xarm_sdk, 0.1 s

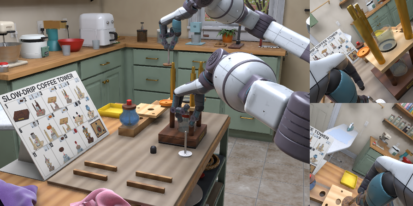R 806 21 359, 8 0 -100, 100 -2 8, 0, tips 20 46 153, 25 68 155, 9 56 79. L 600 305 148, 10 -1 -100, -99 10 -10, 11, tips 22 -36 153, 23 -80 154, 8 -55 93. Base. Camera 158 1355 559, 45 -84 -30, -88 -47 0
right.set_servo_cartesian([806.3, 20.9, 359.4, 175.5, 0.1, 88.9])
right.set_gripper_position(0)
right.move_thumb(20.3, 45.7, 153.1)
right.move_index(24.5, 68.5, 154.9)
right.move_middle(8.8, 55.5, 78.5)
left.set_servo_cartesian([599.8, 305.0, 147.9, -174.4, 0.2, -95.8])
left.set_gripper_position(81)
left.move_thumb(21.5, -35.7, 153.0)
left.move_index(23.4, -80.2, 154.4)
left.move_middle(8.5, -54.7, 92.6)
base.move(0.0, 0.0, 0.0)

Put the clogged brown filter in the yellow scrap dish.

right.set_servo_cartesian([851.7, 19.0, 328.4, 175.0, 0.3, 89.7])
right.move_thumb(24.3, 55.7, 150.1)
right.move_index(26.2, 59.1, 151.7)
right.move_middle(8.8, 55.5, 78.4)
left.set_servo_cartesian([599.5, 305.7, 147.8, -174.4, 0.2, -95.8])
left.set_gripper_position(85)
left.move_thumb(21.6, -35.4, 153.1)
left.move_index(23.3, -80.6, 154.5)
left.move_middle(8.6, -54.6, 93.0)
base.move(-0.2, 0.1, 0.0)
